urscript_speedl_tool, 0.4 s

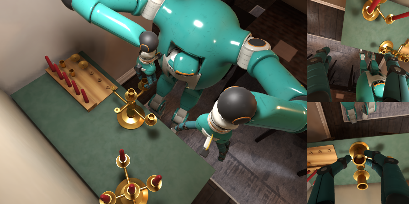R 33 759 513, 0 100 -1, 70 -1 -72, 30, tips 0 -24 145, 12 23 147, -12 23 146. L 195 572 182, 0 100 0, -85 0 52, 126, tips 0 75 145, 12 -74 147, -12 -74 147. Base. Camera 1014, 9 88 47, 100 -10 0

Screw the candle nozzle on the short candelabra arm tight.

speedl(in_tool([0.000, 0.000, 0.000, 0.00, 0.00, 0.06]), a=5) # right
rq_move(217) # right
set_thumb([0.000, 0.013, 0.000]) # right
set_index([0.000, -0.014, 0.000]) # right
set_middle([0.000, -0.013, 0.000]) # right
speedl(in_tool([0.000, 0.000, 0.000, 0.00, 0.00, 0.00]), a=5) # left
rq_move(0) # left
set_thumb([0.000, 0.000, 0.000]) # left
set_index([0.000, 0.000, 0.000]) # left
set_middle([0.000, 0.000, 0.000]) # left
set_base([0.000, 0.000, 0.000])
